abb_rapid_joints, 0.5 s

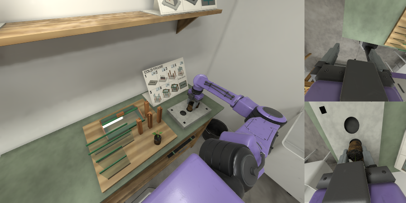R joints 132 104 44 92 -67 -103 -61, 375 -606 94, 0 0 -100, 100 -8 0, 44. L joints 170 79 37 103 -12 -148 82, 400 440 380, 0 0 -100, 0 -100 0, 94. Torso joints 827. Base. Head -37 46. Camera 115 -49 685, 56 -42 -72, -60 -80 0
T_ROB_R: MoveAbsJ [131.8,103.5,43.9,91.8,-67.0,-102.9,-60.8], vmax, fine, tool0;
T_ROB_R: g_MoveTo 43.9;
T_ROB_L: MoveAbsJ [169.6,78.9,37.4,103.4,-11.5,-148.2,82.0], vmax, fine, tool0;
T_ROB_L: g_MoveTo 94.0;
Set_torso [827.2];
Set_base [0.0,0.0,0.0];
Set_head [-36.9,45.8];

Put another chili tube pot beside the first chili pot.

T_ROB_R: MoveAbsJ [131.7,103.3,43.2,91.5,-67.5,-101.6,-61.4], vmax, fine, tool0;
T_ROB_R: g_MoveTo 38.0;
